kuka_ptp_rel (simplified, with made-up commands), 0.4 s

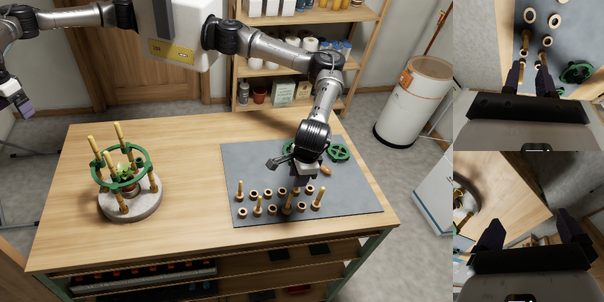R joints 100 35 -90 77 96 -97 42, 619 -234 281, 0 0 -100, 0 -100 0, 94. L joints 94 85 -95 85 91 -89 -58, 432 630 178, 0 -1 -100, -86 -52 0, 31. Torso joints 357. Base. Camera 1030 642 882, -63 -26 -73, -40 92 2

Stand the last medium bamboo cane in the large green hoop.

R: PTP_REL {A1 0.02, A2 -0.01, A3 0.00, A4 -0.08, A5 -0.02, A6 -0.02, A7 -0.07}
L: PTP_REL {A1 -3.79, A2 2.61, A3 -0.28, A4 -8.81, A5 0.88, A6 3.92, A7 -11.48}
